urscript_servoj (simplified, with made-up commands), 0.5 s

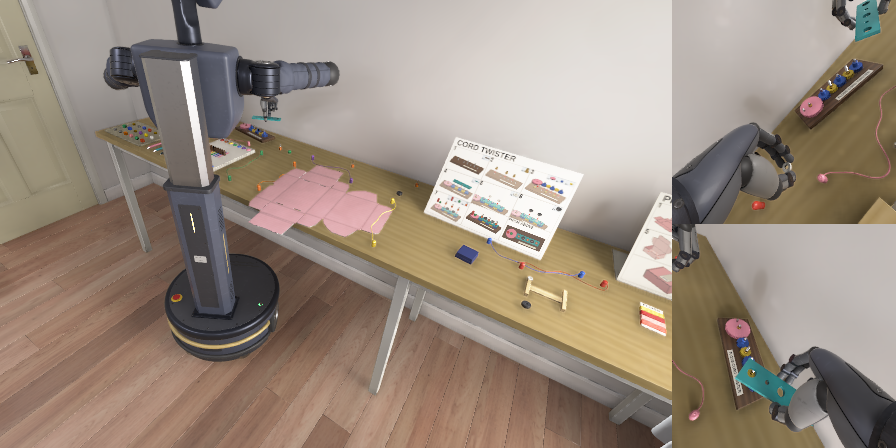R joints 86 41 -104 113 43 -68 84, 538 -130 131, 0 0 -100, 100 2 0, 32, tips 15 24 124, 23 71 125, 6 71 125, -10 41 59, -21 40 54. L joints 64 41 -72 78 80 -51 -15, 637 180 103, 0 0 -100, -69 72 0, 10, tips 16 -35 124, 24 -59 125, 6 -60 125, -10 -41 63, -22 -40 56. Torso joints 727. Base. Camera -1132 -478 723, 81 -2 -59, 3 -100 8
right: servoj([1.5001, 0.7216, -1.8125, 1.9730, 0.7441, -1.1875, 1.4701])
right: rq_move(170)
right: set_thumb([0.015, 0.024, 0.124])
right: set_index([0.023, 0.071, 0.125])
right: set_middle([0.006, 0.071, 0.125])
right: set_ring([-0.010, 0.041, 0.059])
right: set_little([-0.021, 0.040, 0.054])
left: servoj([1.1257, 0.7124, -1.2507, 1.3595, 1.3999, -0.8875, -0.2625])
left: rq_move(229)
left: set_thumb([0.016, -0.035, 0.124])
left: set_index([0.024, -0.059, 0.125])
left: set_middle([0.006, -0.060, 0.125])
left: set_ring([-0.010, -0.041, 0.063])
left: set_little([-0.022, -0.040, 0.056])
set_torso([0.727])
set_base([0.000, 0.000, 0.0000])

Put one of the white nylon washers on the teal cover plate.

right: servoj([1.4187, 0.3267, -1.7357, 1.5480, 0.8062, -1.5417, 1.8928])
right: rq_move(209)
right: set_thumb([0.015, 0.029, 0.123])
right: set_index([0.023, 0.068, 0.125])
right: set_middle([0.006, 0.069, 0.125])
right: set_ring([-0.010, 0.041, 0.060])
left: servoj([1.1276, 0.7128, -1.2505, 1.3615, 1.3998, -0.8895, -0.2604])
left: rq_move(239)
left: set_thumb([0.015, -0.037, 0.124])
left: set_index([0.024, -0.058, 0.125])
left: set_middle([0.006, -0.059, 0.124])
left: set_little([-0.021, -0.040, 0.056])
set_torso([0.726])
set_base([0.000, 0.000, 0.0006])
